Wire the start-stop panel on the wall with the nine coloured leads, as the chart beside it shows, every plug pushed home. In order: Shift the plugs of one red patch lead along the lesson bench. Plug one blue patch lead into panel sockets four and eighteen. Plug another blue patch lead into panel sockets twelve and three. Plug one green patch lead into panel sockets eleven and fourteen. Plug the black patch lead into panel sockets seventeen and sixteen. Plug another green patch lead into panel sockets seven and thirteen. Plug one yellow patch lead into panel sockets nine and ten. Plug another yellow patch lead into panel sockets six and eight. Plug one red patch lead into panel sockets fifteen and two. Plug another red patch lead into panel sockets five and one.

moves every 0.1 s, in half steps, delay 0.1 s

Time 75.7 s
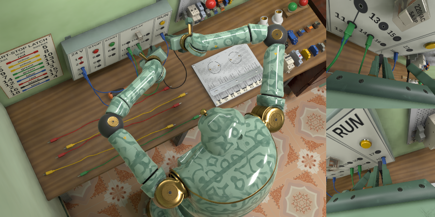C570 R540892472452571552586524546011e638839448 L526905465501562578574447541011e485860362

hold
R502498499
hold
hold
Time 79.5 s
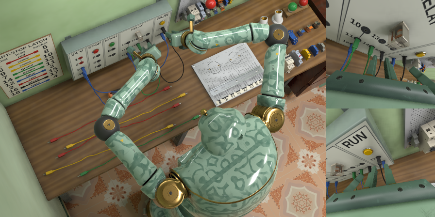C570 R541887474454570556587524542021e638836447 L519898464500560580575447540021e480855357

R536498442501532494500 L443488408497494500500
R533506441499532493500 L445498404494488502500
R531516442499532493500 L445508401490480503500
R530524444501532492500 L444514399487472503500
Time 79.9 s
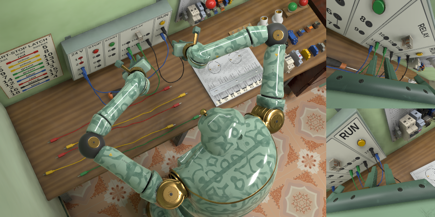C570 R549886461472571565596520520021e633828443 L506893443497562579573448544021e469852340

R528532445502530493500 L448522401487468503500
R526534446501530494500 L449524403485466504500
R526536446501532494500 L452524406485464504500
R525538447499532493500 L454526406484464502500
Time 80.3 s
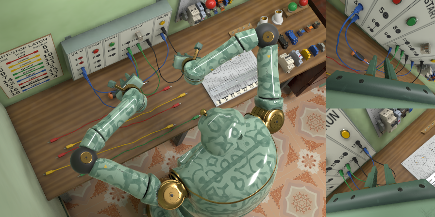C570 R555892450490571569599515499021e622824440 L495897423479568571563454563021e464848326

R525540447499530493500 L456530405484464502500
R523540449501530494500 L457530407484462502500
R523540449502530493500 L458530408484462505500
R522540450502530493500 L460532407484464505500
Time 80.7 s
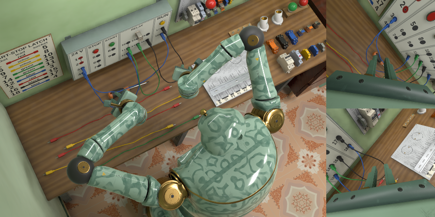C570 R560899440506571570597512480021e608825436 L487902406464573558547461579021e462846318

R523542449499532493500 L459534405484464502500
R523542449501532494500 L460536404484464502500
R523542449501530494500 L462536406482462504500
R523542449501530494500 L462536406484462505500
